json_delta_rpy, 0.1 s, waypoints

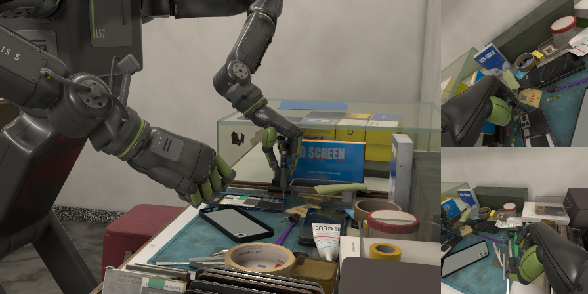R 370 -243 135, 0 65 -76, 100 0 0, 16, tips 17 25 107, 17 69 108, 6 44 74, -10 40 66, -21 39 59. L 435 93 84, 6 -7 -100, -99 -15 -5, 1, tips 17 -34 124, 16 -56 126, 6 -45 62, -10 -44 55, -20 -38 54. Base. Camera 609 -901 349, -29 93 -21, 95 30 -1

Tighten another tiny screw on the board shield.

{"right": {"position": {"x": -0.3, "y": 0.3, "z": 0.6}, "rotation": {"roll": -0.1, "pitch": 0.4, "yaw": -0.2}, "grip": 0.18, "thumb": {"thumb_x": 0.2, "thumb_y": -0.6, "thumb_z": 0.0}, "index": {"index_x": 0.2, "index_y": 0.6, "index_z": 0.1}, "middle": {"middle_x": 0.0, "middle_y": 0.8, "middle_z": -1.3}, "little": {"little_x": -0.2, "little_y": 0.5, "little_z": -0.4}}, "left": {"position": {"x": -1.0, "y": 0.0, "z": -2.3}, "rotation": {"roll": 0.0, "pitch": 0.1, "yaw": -3.1}, "grip": 0.00, "thumb": {"thumb_x": 1.1, "thumb_y": -18.1, "thumb_z": -6.0}, "index": {"index_x": 3.9, "index_y": 19.3, "index_z": -8.1}, "ring": {"ring_x": -0.2, "ring_y": -0.1, "ring_z": -0.2}, "little": {"little_x": 0.5, "little_y": -0.6, "little_z": -0.9}}, "base": {"forward": -0.6, "left": 0.3, "turn_left": 0.0}}
